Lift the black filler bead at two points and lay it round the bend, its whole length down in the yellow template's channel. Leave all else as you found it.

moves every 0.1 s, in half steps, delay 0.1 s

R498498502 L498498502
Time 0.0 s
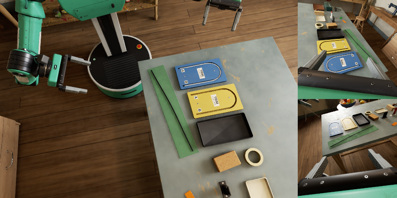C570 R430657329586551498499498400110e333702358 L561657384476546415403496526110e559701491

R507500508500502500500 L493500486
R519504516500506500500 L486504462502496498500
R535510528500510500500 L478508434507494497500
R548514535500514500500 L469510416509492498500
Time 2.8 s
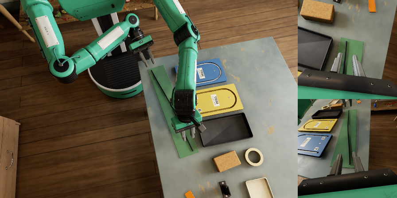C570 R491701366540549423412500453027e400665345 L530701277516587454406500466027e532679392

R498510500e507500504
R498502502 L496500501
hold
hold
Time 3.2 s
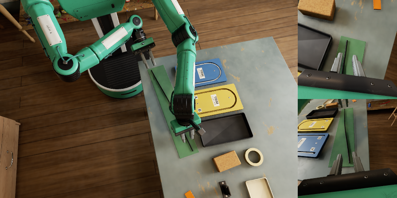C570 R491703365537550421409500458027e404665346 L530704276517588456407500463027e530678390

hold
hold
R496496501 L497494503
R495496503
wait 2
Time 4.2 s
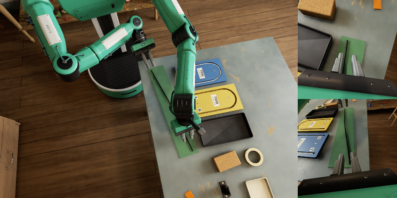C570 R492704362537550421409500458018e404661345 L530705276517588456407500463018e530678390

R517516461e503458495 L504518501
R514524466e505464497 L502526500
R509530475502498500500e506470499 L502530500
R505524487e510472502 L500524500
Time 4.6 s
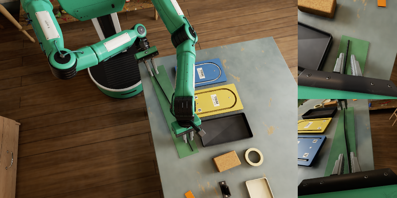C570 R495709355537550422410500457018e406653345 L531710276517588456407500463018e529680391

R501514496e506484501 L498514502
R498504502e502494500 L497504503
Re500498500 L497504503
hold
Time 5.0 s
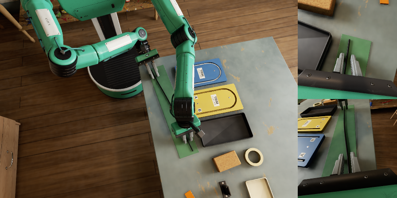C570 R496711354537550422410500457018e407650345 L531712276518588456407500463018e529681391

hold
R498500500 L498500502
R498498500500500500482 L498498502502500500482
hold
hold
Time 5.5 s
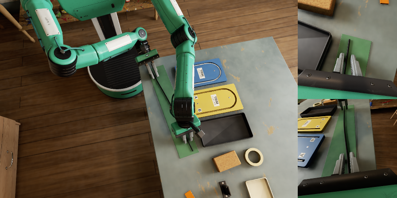C570 R496711354537550422410500457004e407650345 L531712276518588456407500463012e529680391

hold
R498494502 L498494502
R498480502500496500500 L498478502500504500500
R498462502500492500500 L497460503500512500500
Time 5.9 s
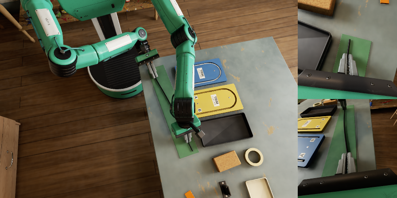C570 R496710354538550422410500456003e406649345 L531711276517589457407500464004e529680391

R500446500500482500500 L495442505498524500500
R503438497502474500500 L492434507498534500500
R508434492502472500500e451442479 L494434509500540500500
R513438488503472503500 L497440514500540500500
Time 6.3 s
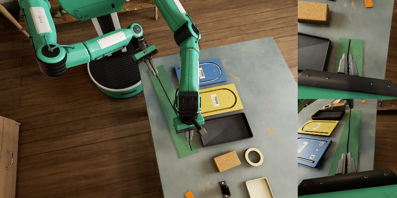C570 R496699353548551428417500444003e401642342 L530700277509588454402500481004e532677392

R523442489507470506500 L502444517500540502500
R530448486509470506500 L510450521500540500500
R538452484508470508500 L513456523500540500500
R545458483508470508500e484462501 L519462527500540500500
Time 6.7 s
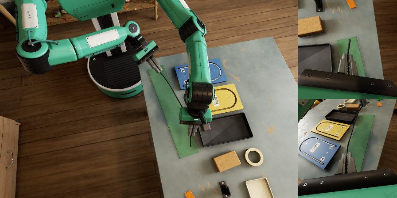C570 R503687350561557444432500426003e391630339 L532689281494588454401500514004e539671394

R553462483508470510500e497462505 L524466530500540502500
R557468482508470510500e507470508 L530474533500540500500
R563474483506470510500e518480510 L532478533500540500500
R565480481505470507500e526488512 L533484536500540500500
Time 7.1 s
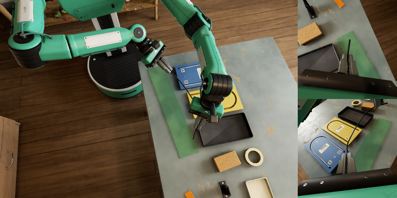C570 R516680346566564462450500413003e393622341 L538683287480588457409500542004e545668398

R568486480503470503500e534496514 L535490536500540500500
R570492480502470502500 L539494537500540500500
R569498482500472500500 L539498537502540500500
R569500482500472500500 L539500537500540500500
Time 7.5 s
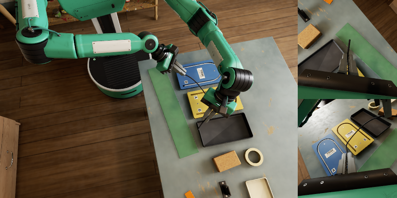C570 R531678342571566477470500405003e401623344 L547682294468588465426500567004e548665400

R567504484500470498500 L537502537500538500500
R565508483501470496500 L535504536500538500500
R561518485499470494500 L531512535500540500500
R554526485498470489500 L529520535500540500500
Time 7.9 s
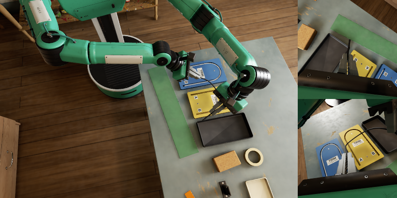C570 R545680337576565493491501400003e411635347 L555684302460588475448500585004e550662401

R548538488499470484500 L524528532500540498500
R541546489500470482500 L518534531500540498500
R529554488500472480500 L511546527500538498500
R519560490502478482500 L506552522500532500500
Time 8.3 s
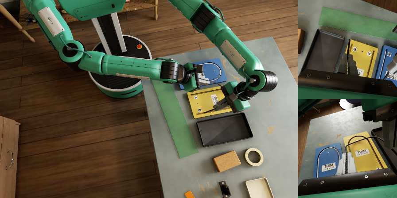C570 R554690334583556510512501401003e419656353 L559692307455588488474500597004e549660400

R507558495501486486500 L499550512500518500500
R498546502500494492500 L495542505
R493524505 L495522503
hold
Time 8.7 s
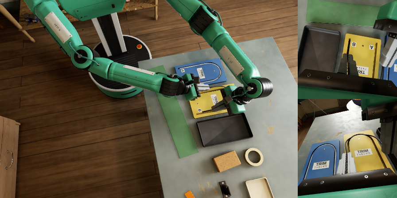C570 R555700333585550516518501402003e421667357 L560701308453588491482500598004e548662399

L495496503
hold
R498496502
hold
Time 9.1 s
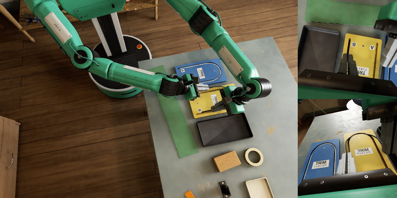C570 R555700333585550516518500402003e421667357 L560701308454588491482500598004e548662399

hold
L495496505
hold
hold
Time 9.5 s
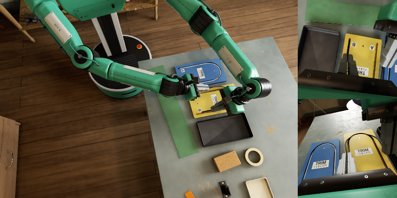C570 R555700333585550516518500402003e421667358 L559701309454588491482500598004e548663399

hold
R491512496499502504500 L493512505499500506500
R487526493498502508500 L490526506497500512500
R487530493497502512500 L491532504499500516500
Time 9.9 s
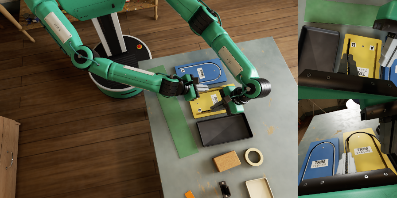C570 R554702332584552515517500402003e421667358 L559703309451587491482500598004e548663399

R488526497497500512500 L491526502497500516500
R488518499497500512500 L487516503497500514500
R488512499498500510500 L487512505497500512500
R491506502 L489504504
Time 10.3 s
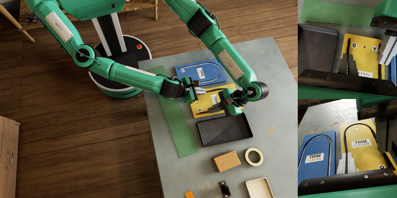C570 R553708331579559514517500401003e423666359 L557709309441580489482500598004e546665398

R491504502 L493502505
R498502502 L497500503500500498500
R502498502501500496500 L501500504501500494500
R501496504500500490500 L501498504501500484500
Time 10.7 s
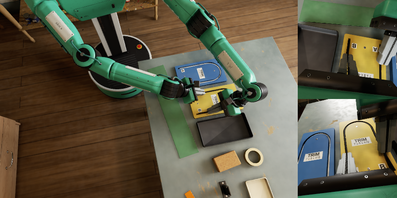C570 R553709331579560514517501402003e423666359 L557709309441580489482500598004e546666398

R497496503501502484500 L499498504503500476500
L497498503503500484500
R495496503501500494500 L495498503501500494500
R497496503
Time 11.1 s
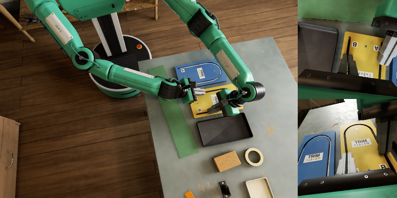C570 R553709331584553514517500401003e421670358 L558710309451587491482500598004e547667400

hold
hold
hold
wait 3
R497496505500500500511 L497498503500500500511
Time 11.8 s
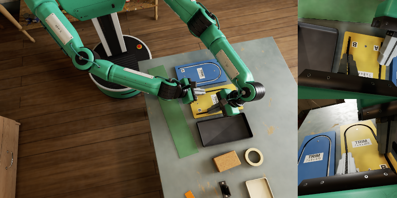C570 R553709331584553514517500401003e421670358 L558710309451587491482500598004e547667400

hold
hold
R496498501
R496492501 L498490502
R496480501 L498478502
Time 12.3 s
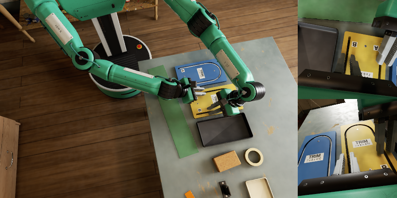C570 R553709332584553514517500401014e420670358 L558710309451586491482500598015e547667400

R493456505 L495456503e496486491
R487432512 L493434505e499478487
R481420520500500500519 L493420503500500500519e497466487
R475420531 L492418500
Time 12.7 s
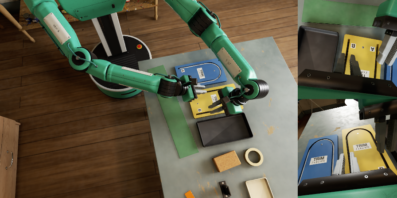C570 R552699333584553514517500401015e416663353 L558700309451587491482500598015e548663399

R468430542500500500526 L488430499500500500534
R460442551 L486442499
R460460551 L487460501
R468478542 L490476500
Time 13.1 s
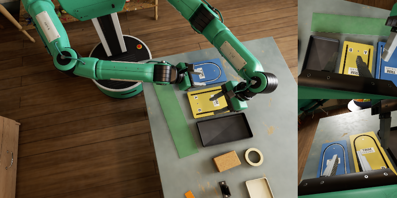C570 R547686340584553514516500401051e408655347 L556688308451586491482500598050e548659398

R480492528 L492490500
hold
hold
R497498503
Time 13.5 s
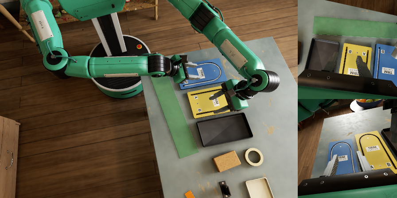C570 R542684346584553514516500401051e403651344 L555685308451586491482500598050e548657398

hold
hold
hold
hold
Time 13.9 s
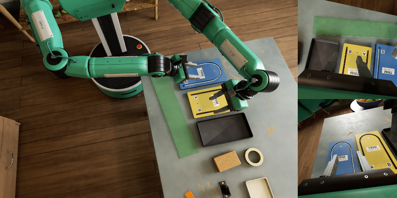C570 R542684346584553514517500401051e403652344 L555685308451586491482500598050e548657398

hold
hold
hold
hold
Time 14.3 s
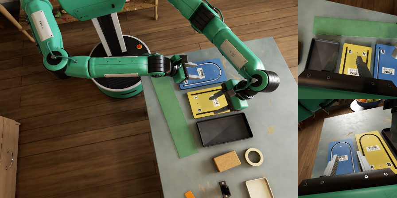C570 R542684346584553514517500401051e403652344 L555685308451586491482500598050e548657398

done
